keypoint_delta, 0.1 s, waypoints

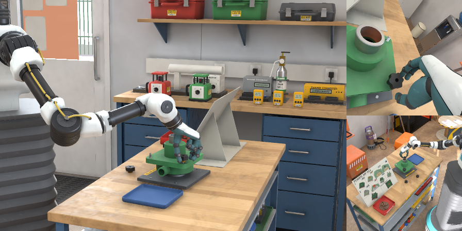R 48 505 1710, 0 100 0, 87 0 49, 36, tips 14 22 124, 24 71 125, 7 73 125, -10 43 56, -22 42 50. Base. Camera 615, 0 20 98, 100 -1 0

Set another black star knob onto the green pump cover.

R503500496496499499504499503t500498500i500501500m500500500r500499502l500500500 B500500500
